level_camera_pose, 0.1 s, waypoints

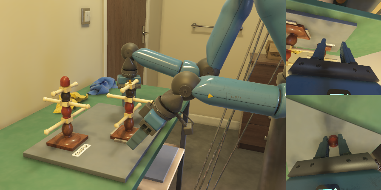R -46 419 1123, -1 100 0, 98 1 18, 29. L -6 378 712, -55 81 20, -34 0 -94, 42. Base. Camera 480, 1 32 95, 100 -4 0
R488605531499600500598501518029 L499594428445581520466500406042 B500500500

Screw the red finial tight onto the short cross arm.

R485597519500600500598500518000
